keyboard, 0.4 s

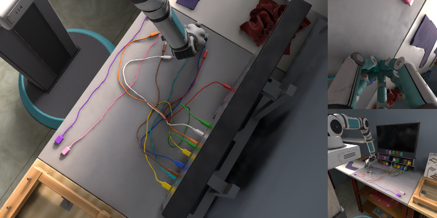R 134 1249 587, 24 79 57, 80 -49 35, 10, tips 0 -21 146, 10 -5 144, 5 6 143, -7 7 144, -19 -1 146. Base. Camera 1274, 1 98 22, 100 -1 0

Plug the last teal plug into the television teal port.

> a10 r42 s17 e3 x10 thumb 0 5 -3 index -5 2 -5 middle -3 -5 -4 ring 3 -4 -4 little 6 -1 -3
